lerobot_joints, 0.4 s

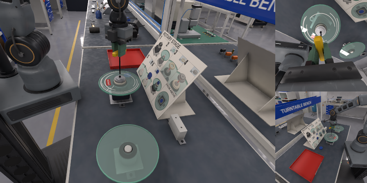R joints 31 -1 121 -1 60 -52, 350 -178 252, 0 -1 -100, 35 -93 1, 17. Torso joints 557. Base. Camera 51 -678 511, 50 60 -63, 80 -60 6
{"j1.pos": 31.3, "j2.pos": -1.3, "j3.pos": 121.0, "j4.pos": -0.6, "j5.pos": 60.1, "j6.pos": -51.8, "grip.pos": 18, "t1.pos": 557.1, "forward.pos": 0.0, "left.pos": 0.0, "turn_left.pos": 0.0}

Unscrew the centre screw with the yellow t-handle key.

{"j1.pos": 31.1, "j2.pos": -1.7, "j3.pos": 121.1, "j4.pos": -0.3, "j5.pos": 60.5, "j6.pos": -1.9, "grip.pos": 0, "t1.pos": 557.1, "forward.pos": 0.0, "left.pos": 0.0, "turn_left.pos": 0.0}
